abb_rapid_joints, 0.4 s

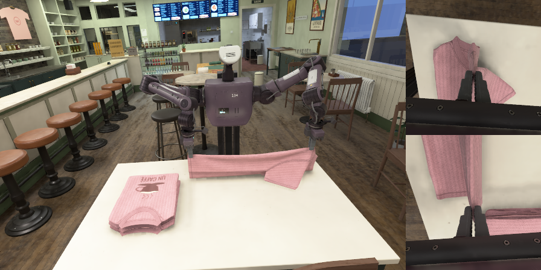R joints 130 45 -126 115 -76 27 -121, 419 -217 154, -10 0 -100, 99 7 -10, 4. L joints -13 124 4 114 -71 29 36, 377 412 155, -10 -1 -100, 99 7 -10, 4. Torso joints 667. Base. Camera 1468 -55 752, -91 -8 -42, -5 100 -7
T_ROB_R: MoveAbsJ [129.9,45.2,-126.1,114.9,-76.0,26.9,-120.8], vmax, fine, tool0;
T_ROB_R: g_MoveTo 4.2;
T_ROB_L: MoveAbsJ [-12.7,123.7,4.3,113.8,-71.0,28.7,36.1], vmax, fine, tool0;
T_ROB_L: g_MoveTo 4.3;
Set_torso [666.7];
Set_base [0.0,0.0,0.0];

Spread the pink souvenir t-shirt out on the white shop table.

T_ROB_R: MoveAbsJ [140.0,46.5,-129.7,121.5,-76.5,33.9,-118.4], vmax, fine, tool0;
T_ROB_R: g_MoveTo 0.0;
T_ROB_L: MoveAbsJ [-0.5,129.2,-4.0,120.2,-70.9,34.8,36.3], vmax, fine, tool0;
T_ROB_L: g_MoveTo 2.9;
Set_base [-0.1,0.0,0.0];
